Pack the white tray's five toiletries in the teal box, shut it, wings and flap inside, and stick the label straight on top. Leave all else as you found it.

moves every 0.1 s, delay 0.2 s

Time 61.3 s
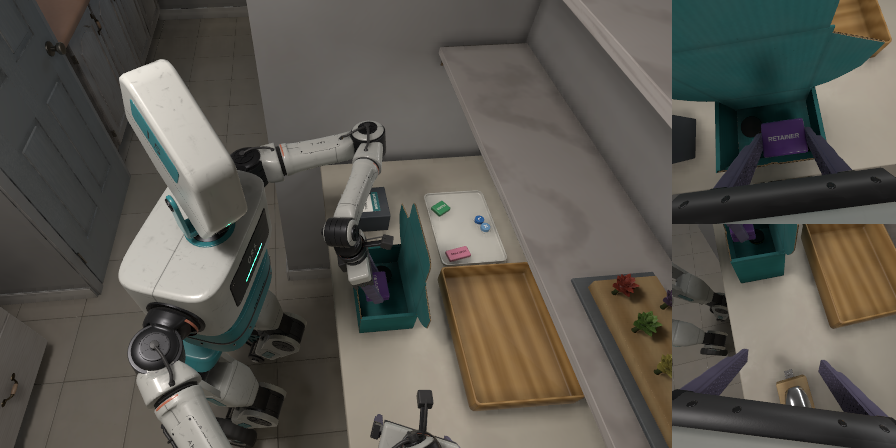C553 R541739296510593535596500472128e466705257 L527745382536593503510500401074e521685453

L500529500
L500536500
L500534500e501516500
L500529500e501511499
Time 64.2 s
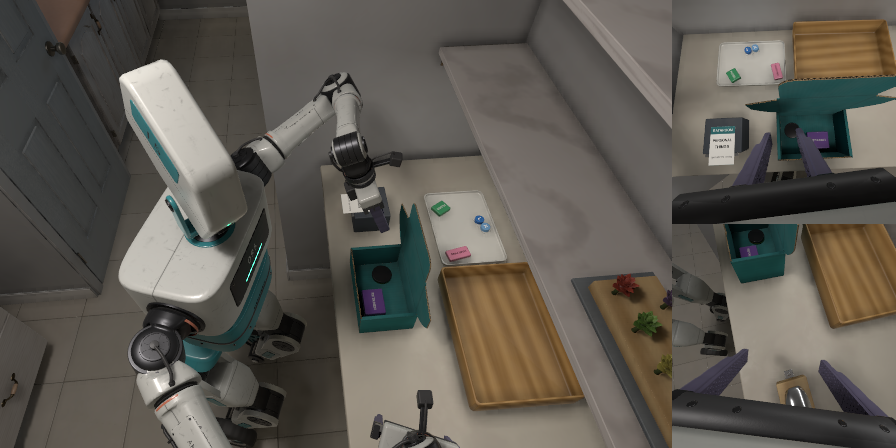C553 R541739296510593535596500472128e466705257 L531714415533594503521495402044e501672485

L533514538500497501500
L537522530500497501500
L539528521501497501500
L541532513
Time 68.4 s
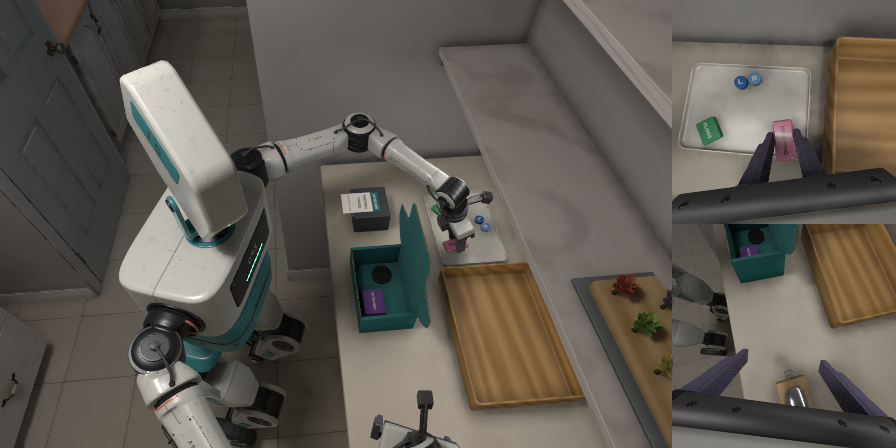C553 R541739295510593535596500472128e466705257 L589758428528595509531500405035e515693470

L465466524
L464466523502501502500
L463465520502502502500
L461464516
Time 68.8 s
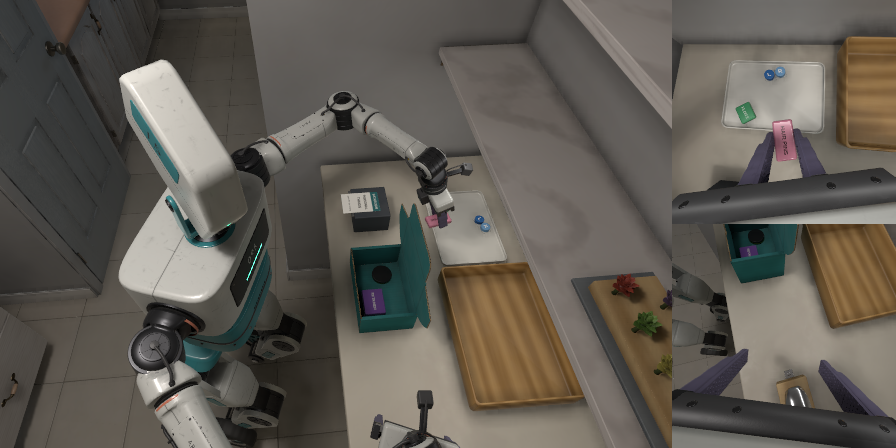C553 R541739296510593535596500472128e466705257 L574743439529595511530502405035e505686485

L460465512501501502500
L459466507501501502500
L457468498501501503500
L457473487501502503500e496488501
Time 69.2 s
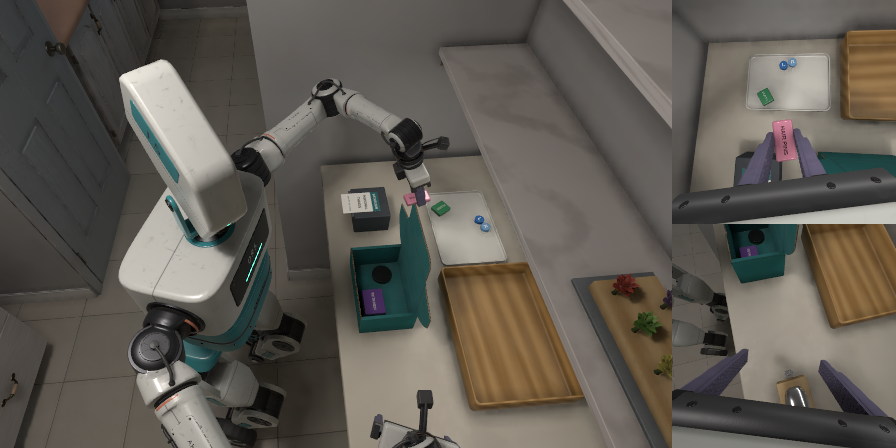C553 R541739296510593535596500472128e466705257 L557727445528595512527504404035e495683494

L461484474500504502500e503487494
L466496462499504502500e511489488
L475510456498504501500e516491483
L484522453498505500500
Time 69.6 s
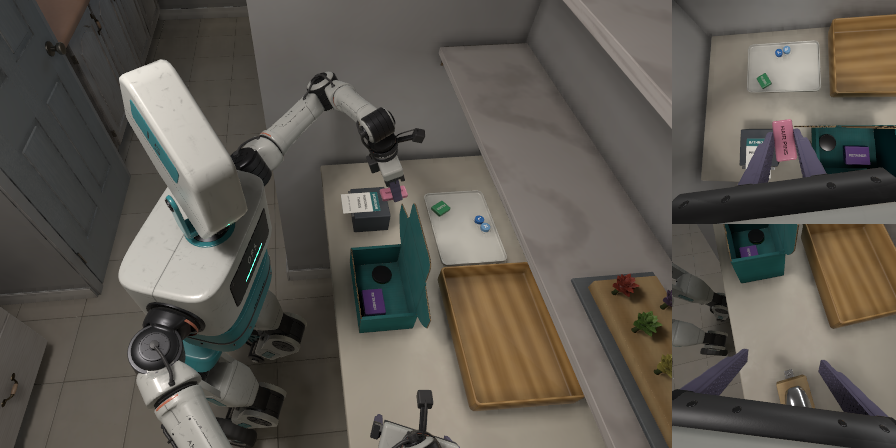C553 R541739296510593535596500472128e466705257 L539718437527596511523505403035e493679495

L490531454497505500500
L495535458497505500500
L499538464498505500500
L501539469498504499500
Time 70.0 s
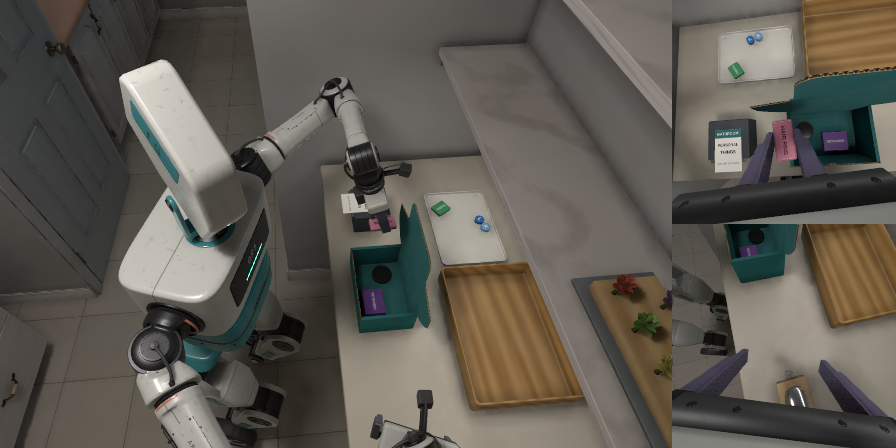C553 R541739296510593534596500472128e466705257 L533726419527596507518503402035e502677487

L501534478498503499500
L501525487499502499500
L501513494499501499500
hold
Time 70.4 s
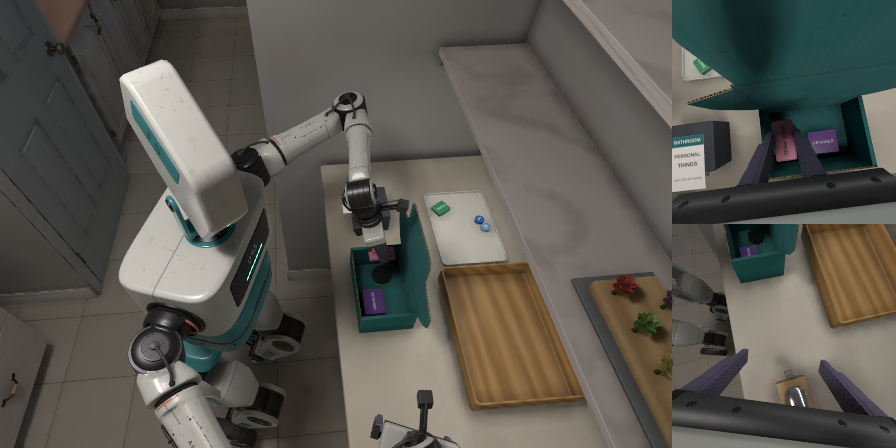C553 R541739296510593534596500472128e466705257 L533744405528596504512501401035e509682478

hold
L500508500
L500518500
L500527500e501508501
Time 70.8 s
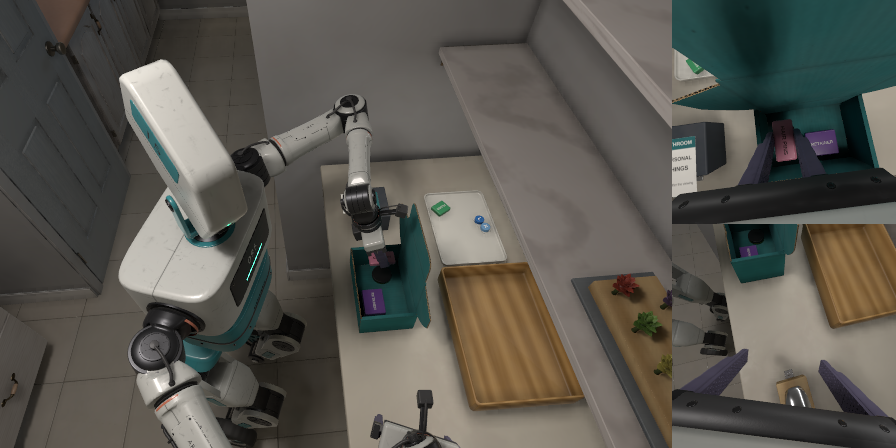C553 R541739296510593535596500472128e466705257 L534746404529596503511500401035e510683477

L500531500
L499528500
L500523500
L500519500
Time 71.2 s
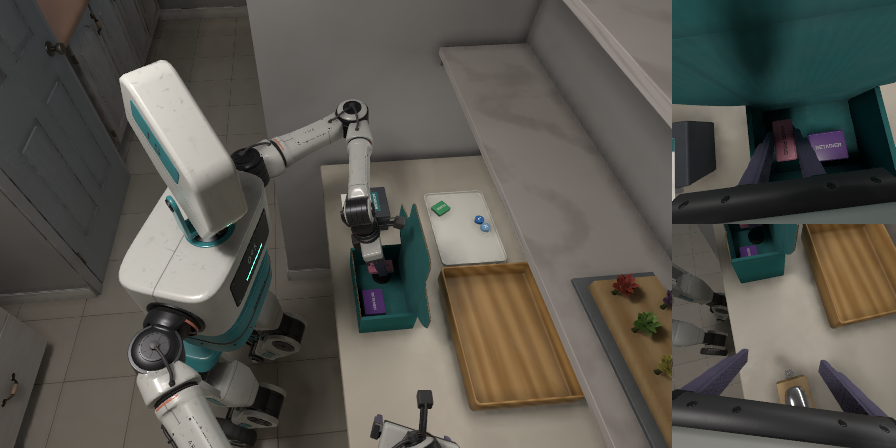C553 R541739296510593535596500471128e466705257 L533758404529596503511500401035e511687477

L500514500500501500510
L500507500500501500508
L500502500
hold
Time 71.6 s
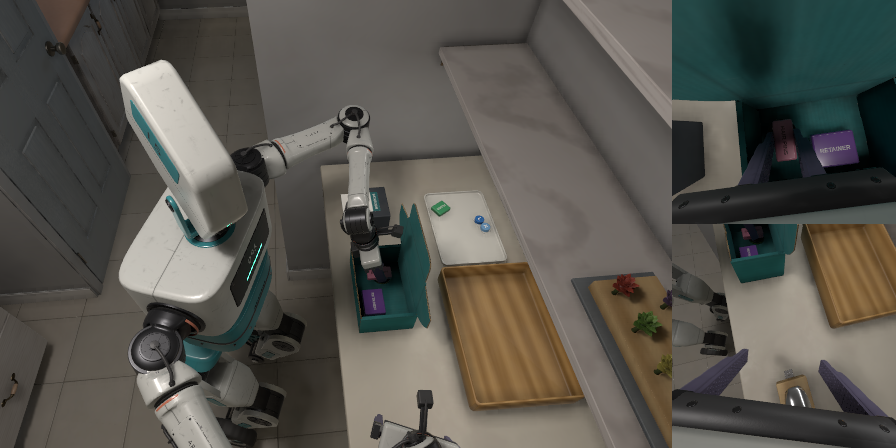C553 R541739296510593535596500471128e466705257 L533766404529596503510500401037e511692477

hold
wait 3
L500488500
L500474500
L500463501500499500500
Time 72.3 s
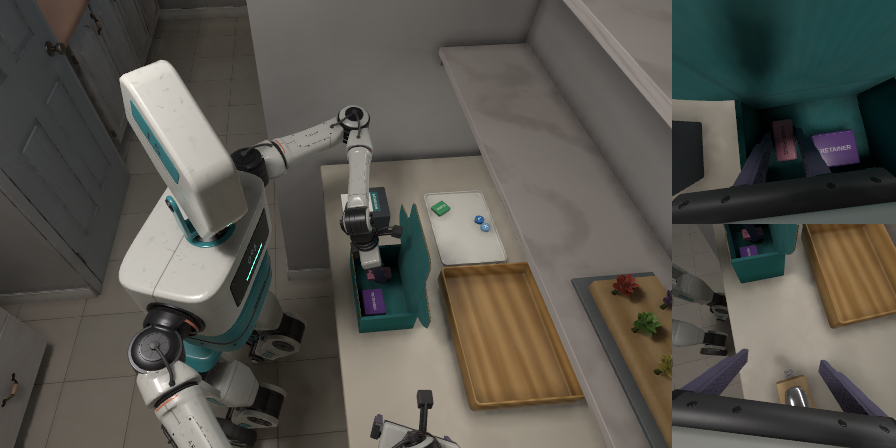C553 R541739296510593535596500472128e466705257 L533766404529596503510500401043e511692477

L501455503e496479502
L502450506e493475505
L502449510500499501500
L504450515500498501500
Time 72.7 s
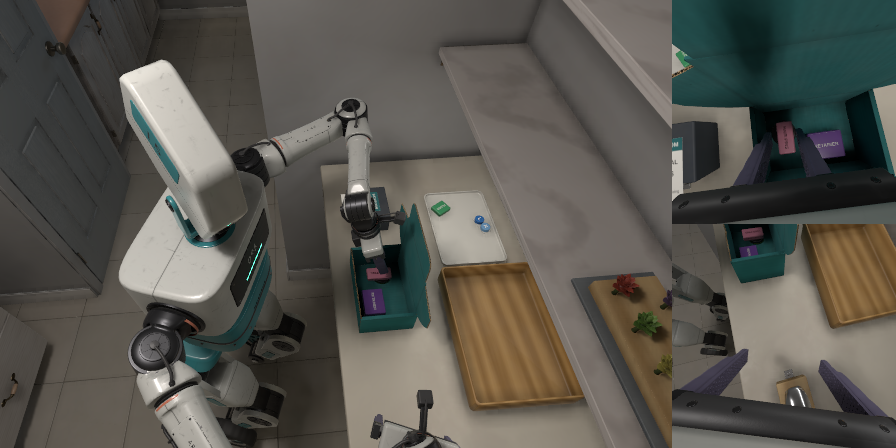C553 R541739296510593535596500472128e466705257 L534750405529596503511499401043e510685478

L506452519501497501521
L508455525501496501500
L511459530501495500500
L516468537501493499500
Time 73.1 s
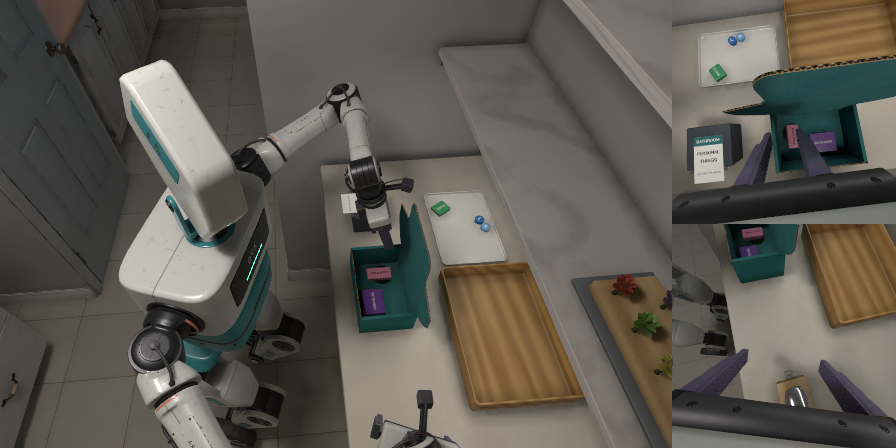C553 R541739296510593535596500472128e466705257 L535731410529596503513499401043e505677482

L521479542502491499500
L525494543502490498500e486504516
L528508542502490497500e486507516
L530520539502490497500
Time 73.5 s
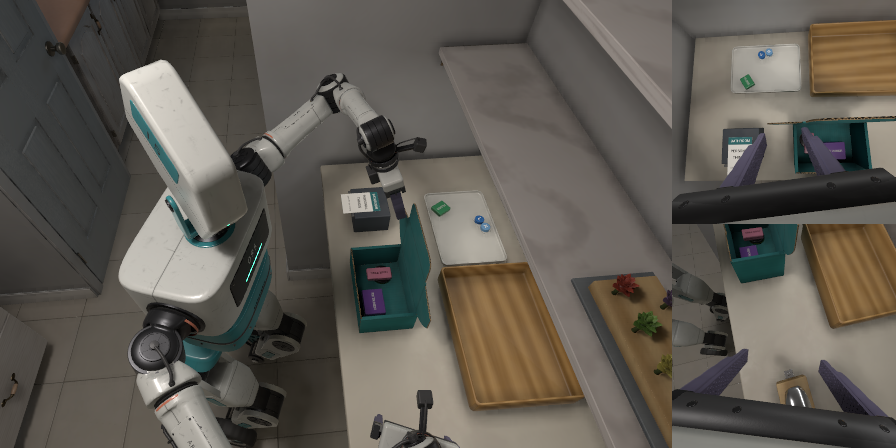C553 R541739296510593535596500472128e466705257 L540714425528596506522500402064e499675489

L531529534502491497500
L531534529502492497500
L530536526501492497500
L530537524501492497500
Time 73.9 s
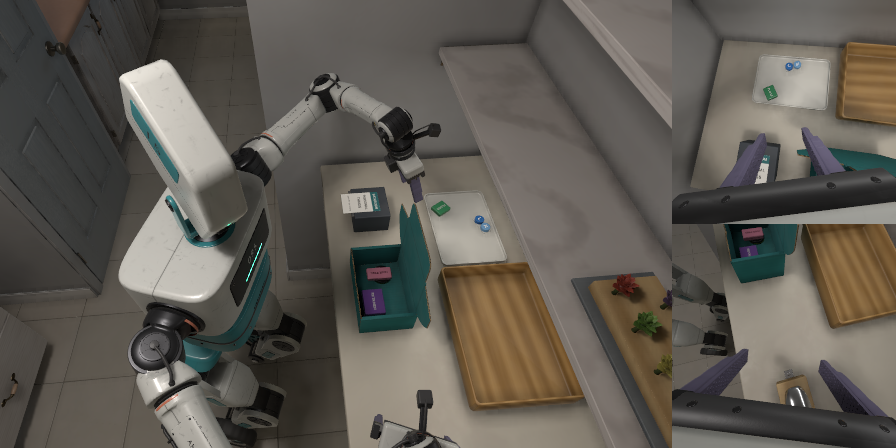C553 R541739296510593535596500471128e466705257 L553719443529595513536501407064e494680495

L531538522501492497500
L531540519500493498500
L531540517499493498500
L531539516499494499500
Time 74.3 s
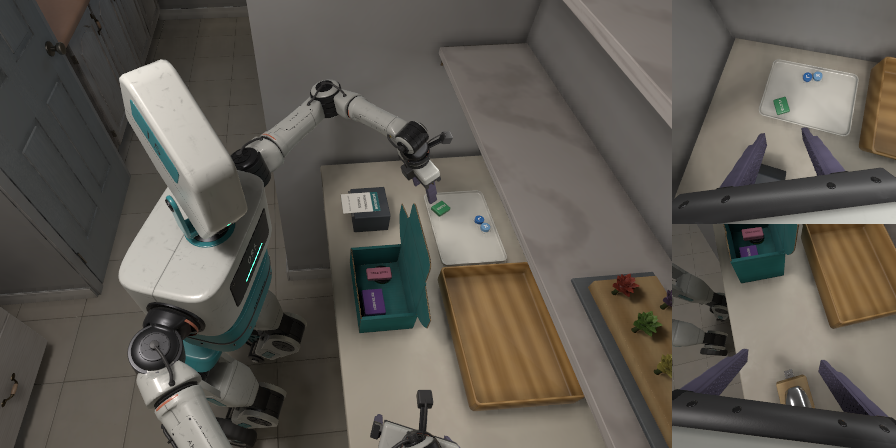C553 R541739296510593534596500471128e466705257 L567737456530593519549502413064e494686496

L529536514499494499500
L522530510500496499500
L514522506500498499500e507502493
L507512502e503500497
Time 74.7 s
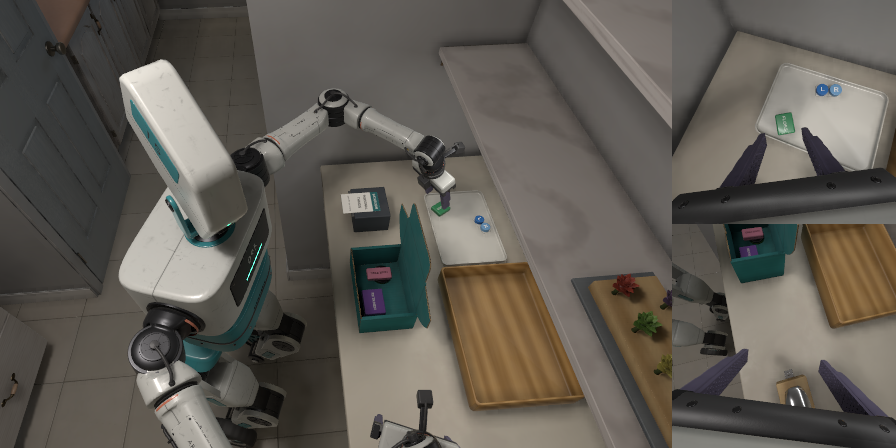C553 R541739296510593534596500471128e466705257 L581754464529594521558500419064e499691492

L503503499
hold
hold
hold
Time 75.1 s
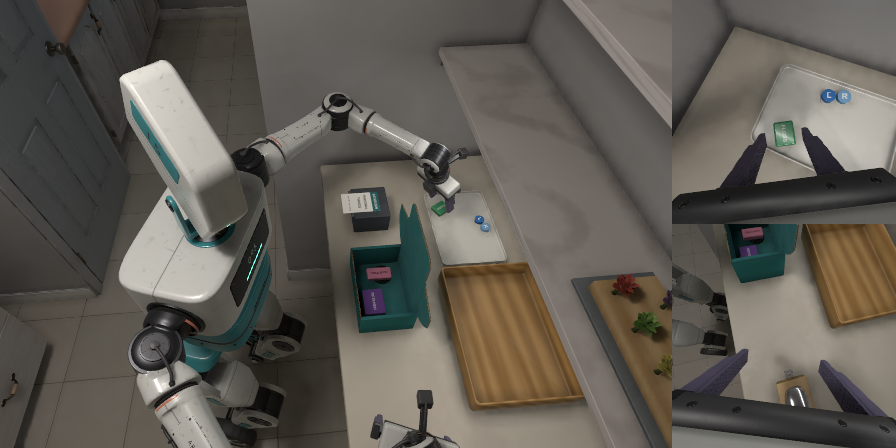C553 R541739296510593534596500471128e466705257 L584760466529593521560500420064e501692490

hold
L501509501
L502518502500501500500
L503521502500502500500
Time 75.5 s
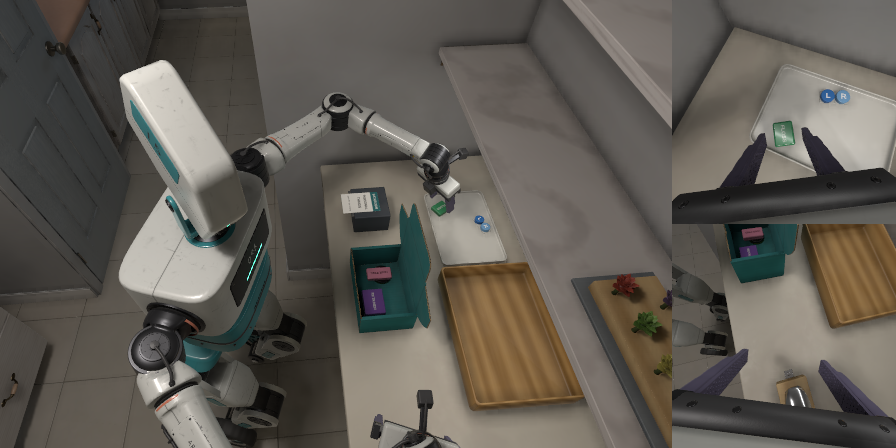C553 R541739296510593535596500472128e466705257 L585760466529593521559500420064e501692490

L502518502
L501510501500501500500
hold
L500500500
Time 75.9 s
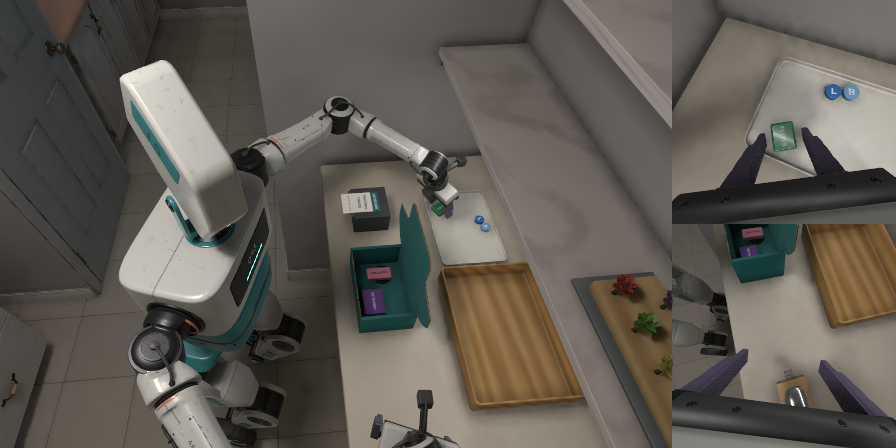C553 R541739296510593535596500472128e466705257 L585769467529593521558500419064e501694490

L500500500500500500460
L500500500500500500460
L500500500500500500460
hold
L500500500500500500460
L500500500500500500460
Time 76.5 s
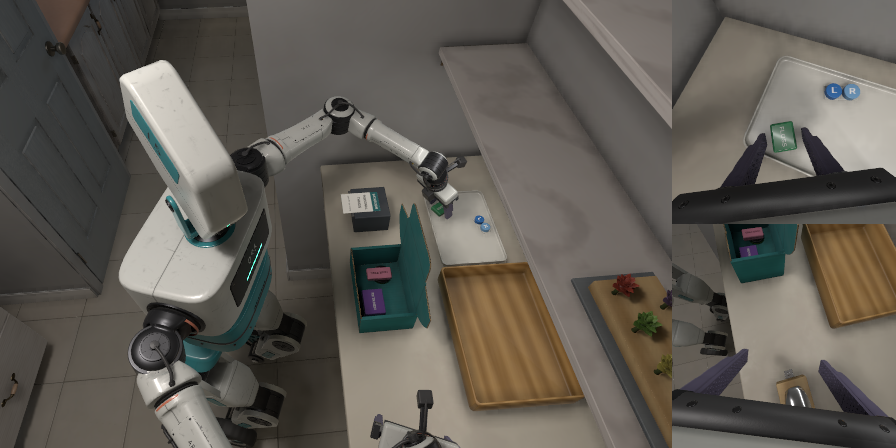C553 R541739296510593535596500472128e466705257 L586769467529593521558500418052e501695490

L500500500500500500490
L500500500500500500490
L500500500500500500490
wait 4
L498488499
L493476497
L481469494502499502500
L468468490504499503500
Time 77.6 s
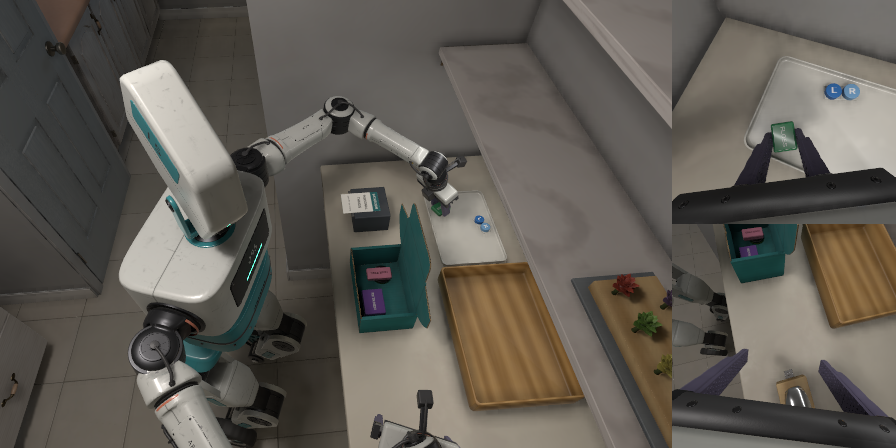C553 R541739296510593534596500472128e466705257 L585767467529593521557500418041e501694490

L461468489505499504500
L457469488505499504500
L455471487504500504500
L454473486504501505500e493488505
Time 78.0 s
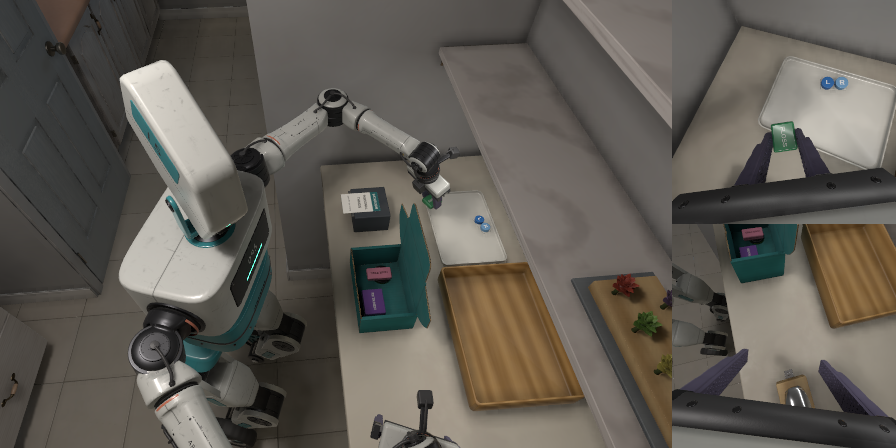C553 R541739296510593535596500472128e466705257 L573753463527593525558505419041e497690494

L454475485503502505500
L454478481502504504500
L455484474500507503500
L459491467499510502500
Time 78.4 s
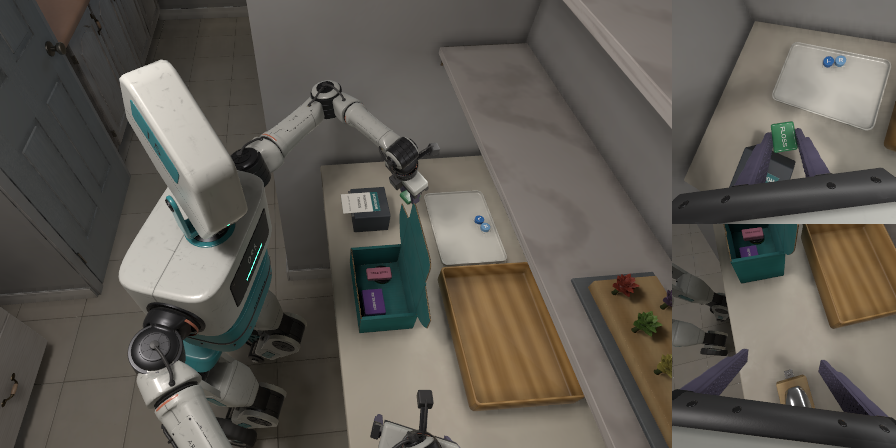C553 R541739296510593535596500472128e466705257 L553740456523593530556513418041e493686496

L467500459497512501500
L476507451495513500500
L483511447494513500500e520494479
L489512445494512499500e523494475
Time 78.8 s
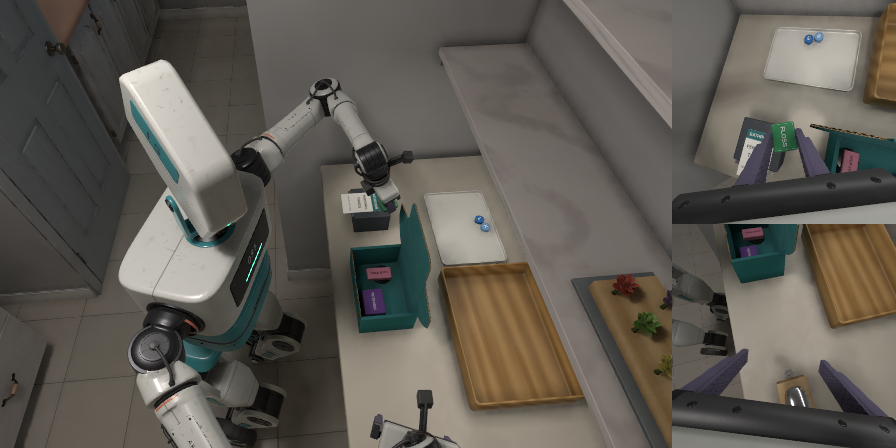C553 R541739296510593535596500472128e466705257 L536736442526593525544512411041e495684495

L492511444495511499500e526495470
L494511444496510499500
L495509444496509498500
L494507445497508498500
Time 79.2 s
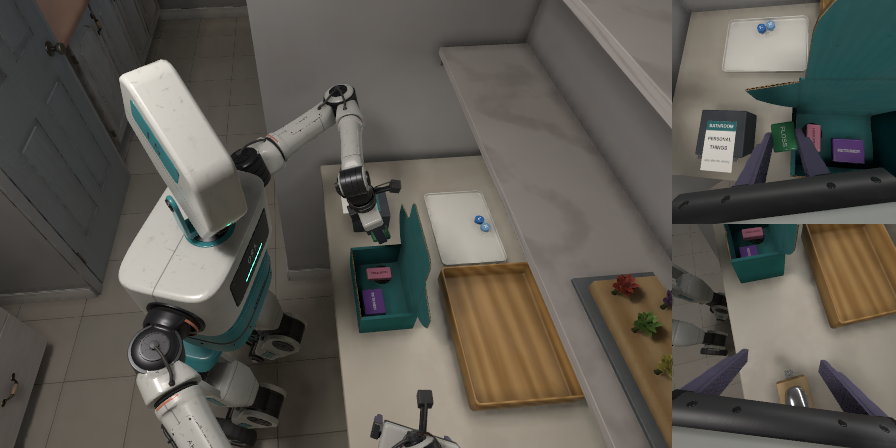C553 R541739296510593534596500472128e466705257 L531741418531594513527505404041e505681484

L493506446497507499500
L493505450498506499500e516497455
L495504461499504499500e510495462
L496503473e506498473
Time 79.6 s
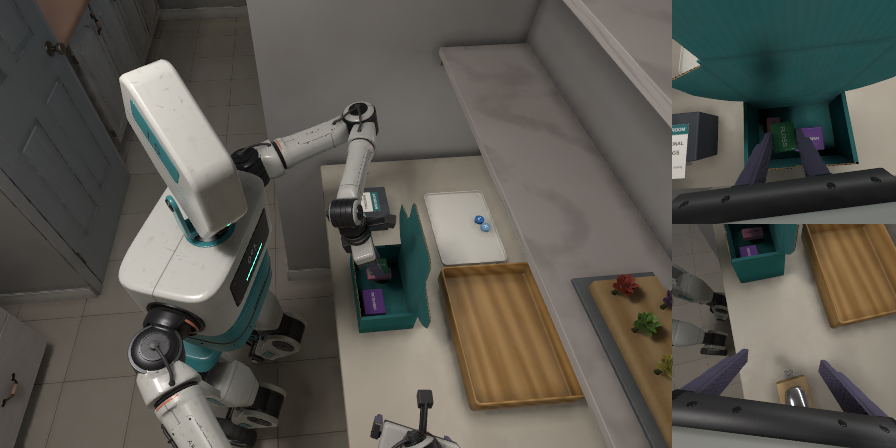C553 R541739296510593534596500472128e466705257 L529744393534594506515501401041e517681464

L498502487499501500500
hold
L500500500
hold
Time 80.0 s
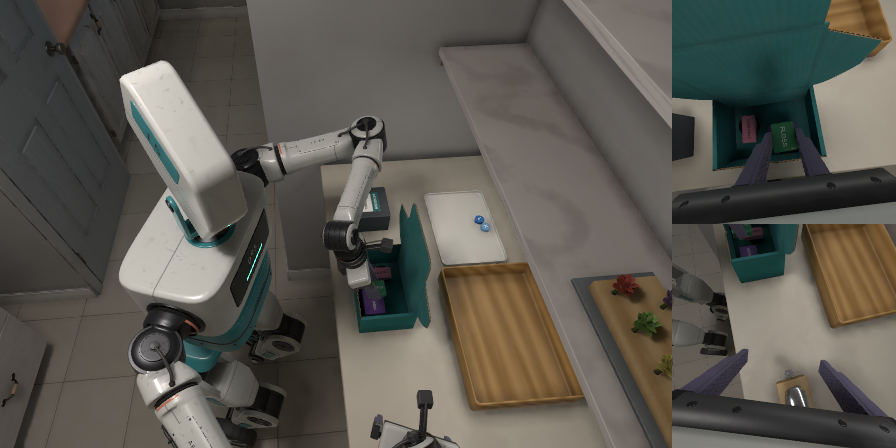C553 R541739295510593534596500472128e466705257 L527746381535593504511500401041e520680451

L500502500
L500512500
L500523500
L500530500500501500500
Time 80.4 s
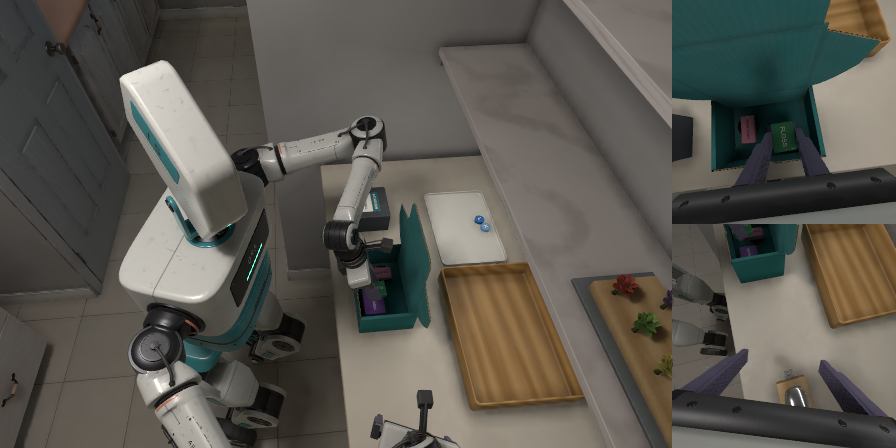C553 R541739296510593535596500472128e466705257 L527746381535593504511500401041e520680451

L500532500
L500527500
L500519500500500500510
L499510500500500500508
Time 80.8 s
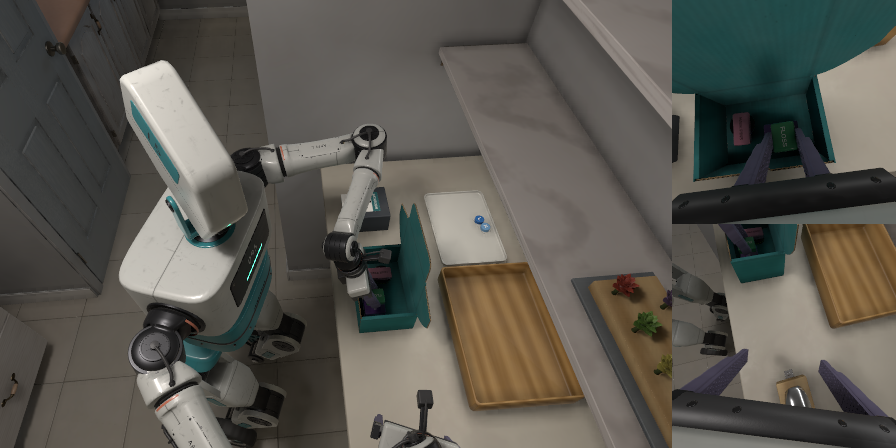C553 R541739296510593535596500472128e466705257 L527758381535593504510500401041e521687451

hold
hold
hold
hold
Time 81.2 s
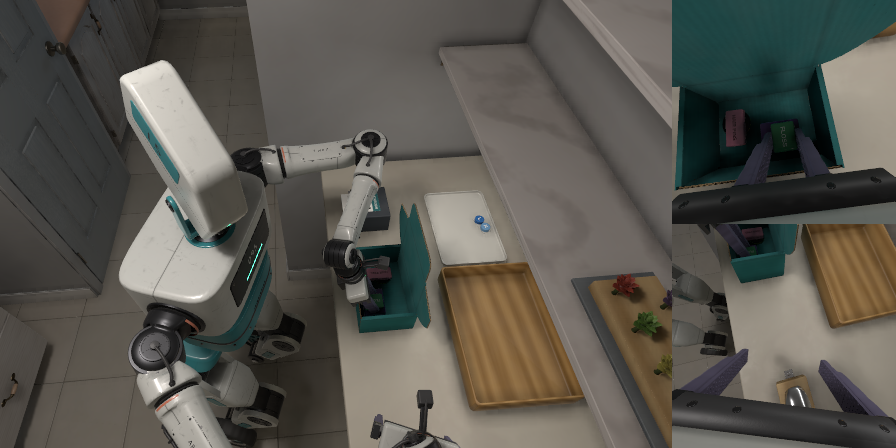C553 R541739296510593535596500472128e466705257 L527763381535593504510500401042e522690450

hold
hold
L501488500
L501475501
L501464505
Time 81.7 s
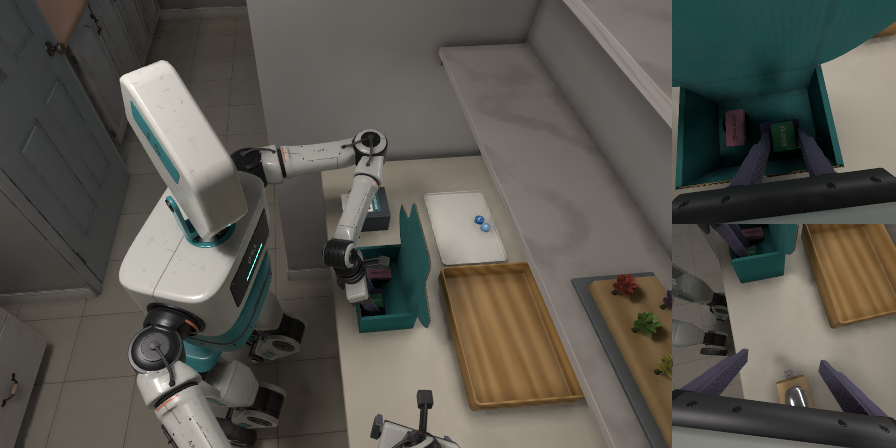C553 R541739296510593535596500472128e466705257 L527763381535594504510500401049e522690450

L503458512e494477516
L506457521499499500500e490478527
L508459527499499501500e487483533
L510463533500499501500e484486536
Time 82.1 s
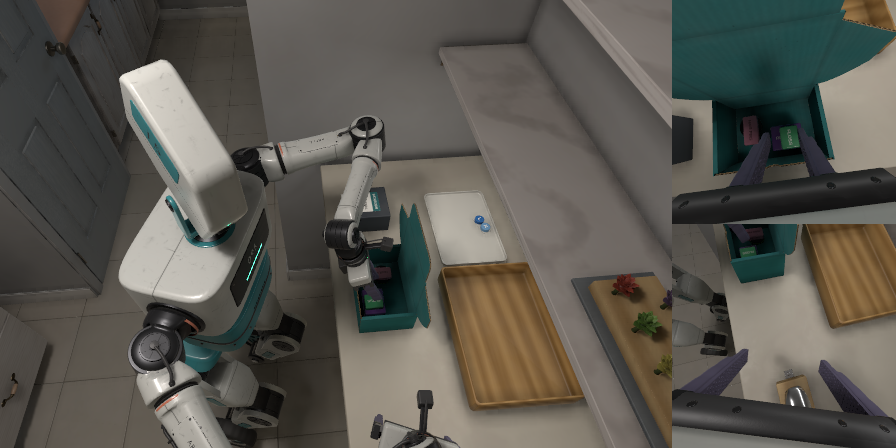C553 R541739296510593535596500472128e466705257 L528746384536593503510499401049e520682454

L511465536500498501500
L511467538500498501500
L512469539500498500535
L514472541500497500500
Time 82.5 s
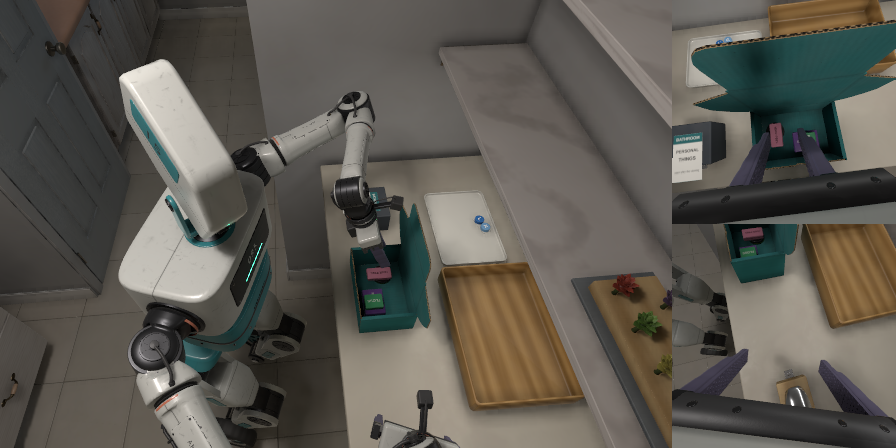C553 R541739296510593535596500472128e466705257 L532729399534594502512498401049e513676470

L515475543500496501500
L517480544501496501500
L519484545501496500500
L522492545502494499500
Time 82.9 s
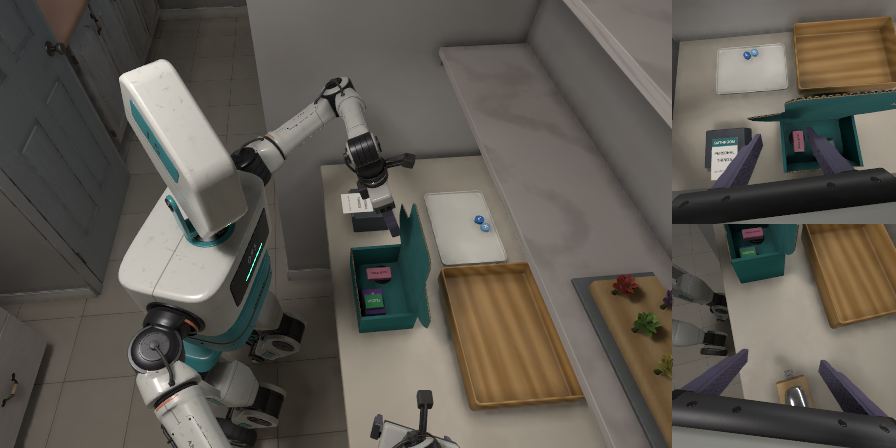C553 R541739296510593535596500472128e466705257 L537718416533594503516497401079e503676485

L526502543502493499500
L530515537503493499500e490509511
L533525529503492498500e495508506
L535531519503493498500
